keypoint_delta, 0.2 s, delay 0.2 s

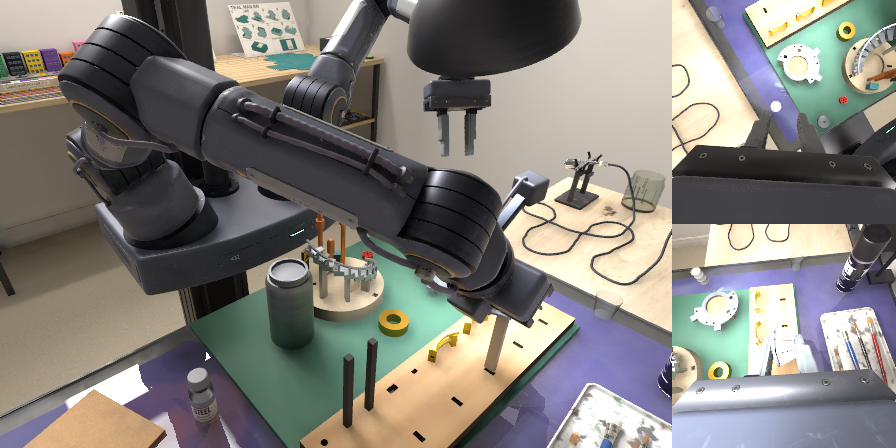R 203 343 398, 51 74 43, 65 0 -76, 27. L 223 289 761, 4 91 -42, -100 0 -9, 35. Base. Camera 488, 0 51 86, 100 0 0

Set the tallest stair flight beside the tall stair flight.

R462466501486499507487499521 B500500500
